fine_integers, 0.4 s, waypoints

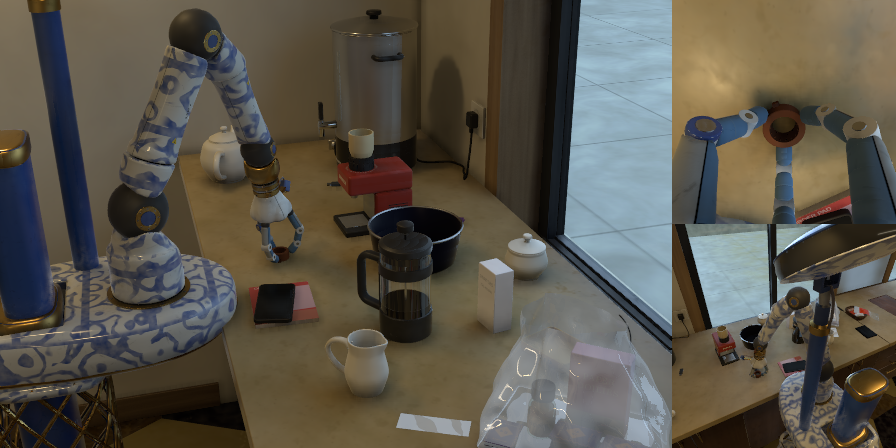R 352 210 21, 13 9 -99, 45 -89 -2, 38, tips 0 -26 147, 23 13 146, -24 14 146. Base. Camera 75 -1604 877, 20 89 -40, 97 -23 -4
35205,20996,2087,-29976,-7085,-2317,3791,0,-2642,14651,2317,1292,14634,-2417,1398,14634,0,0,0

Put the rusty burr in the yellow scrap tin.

35199,21019,2832,-29973,-7089,-2325,2292,0,-2197,14474,1613,1085,14322,-1684,971,14380,-9,-2,1
